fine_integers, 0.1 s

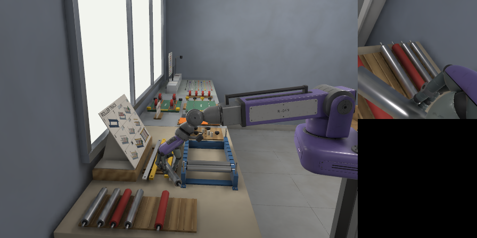R 634 247 132, 1 0 -100, 80 61 0, 24, tips 14 26 122, 23 64 123, 7 65 122, -8 28 66, -17 30 58. Base. Camera 326 1148 633, 27 -92 -29, -96 -29 1
63436,24670,13243,13915,28055,2,2402,1427,2593,12192,2345,6446,12314,666,6543,12227,-768,2815,6638,-1683,3044,5802,0,0,0

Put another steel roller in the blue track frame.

61393,18646,13856,10562,29538,-33,906,1777,5013,11308,2195,5165,11940,554,5583,11844,-779,2820,6452,-1641,3073,5836,0,10,1
